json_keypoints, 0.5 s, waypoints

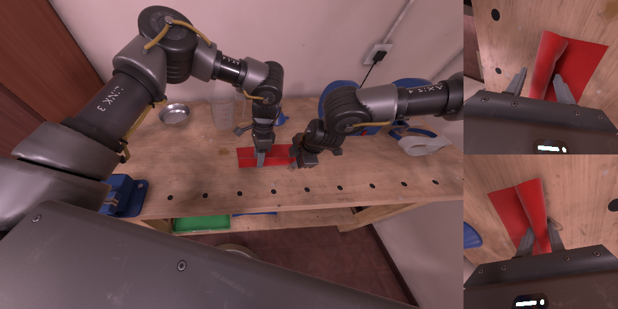R 515 -128 905, 27 9 -96, -92 -28 -28, 29. L 479 4 914, -26 -7 -96, 92 29 -27, 54. Base. Camera 123 18 1393, 59 15 -80, 24 -97 0
{"right": {"points": [483.0, -137.9, 1020.0, 537.3, -120.8, 911.5, 492.4, -134.5, 897.9]}, "left": {"points": [510.3, 12.0, 1029.3, 513.5, 14.4, 903.8, 445.2, -6.8, 923.6]}, "base": [0.0, 0.0, 0.000]}

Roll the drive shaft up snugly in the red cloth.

{"right": {"points": [559.9, -113.4, 1015.2, 522.8, -125.7, 901.3, 505.3, -131.2, 909.4]}, "left": {"points": [430.2, -12.5, 1019.4, 497.9, 9.0, 917.6, 441.2, -8.5, 895.9]}}
